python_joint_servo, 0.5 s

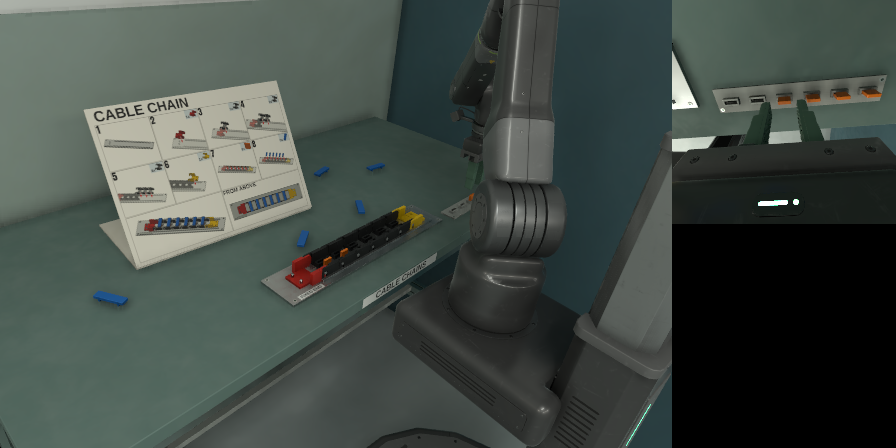R joints 41 38 98 0 44 -46, 349 -338 60, 0 0 -100, 10 -100 0, 30. Torso joints 478. Base. Camera -262 686 593, 63 -59 -52, -65 -76 8
arm.servo_j([0.715, 0.665, 1.711, -0.003, 0.765, -0.810])
arm.gripper.move(0.030)
torso.move(0.478)
base.move(0.000, 0.000, 0.000)

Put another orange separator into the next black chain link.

arm.servo_j([0.716, 0.724, 1.724, -0.003, 0.694, -0.821])
